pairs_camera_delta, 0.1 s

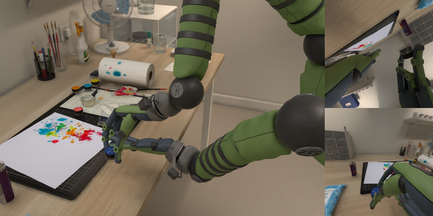R -125 108 816, -43 87 23, -67 -48 57, 23, tips 15 13 147, 15 64 144, 7 37 68. L -94 16 882, -53 -82 -23, 72 -29 -63, 31, tips 63 -122 85, 27 -162 113, 4 -174 119. Camera 646, 1 -87 -50

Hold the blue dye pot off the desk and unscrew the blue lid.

R: position x=+8 y=-22 z=+20 rotation rx=-0.2 ry=-10.8 rz=-6.3 grip=-15 thumb thumb_x=-1 thumb_y=+7 thumb_z=+0 index index_x=+1 index_y=-9 index_z=-3 middle middle_x=+0 middle_y=+0 middle_z=-1 | L: position x=+0 y=+0 z=+0 grip=-1 thumb thumb_x=+0 thumb_y=+0 thumb_z=+0 index index_x=+0 index_y=+1 index_z=+0 middle middle_x=+0 middle_y=+0 middle_z=+0
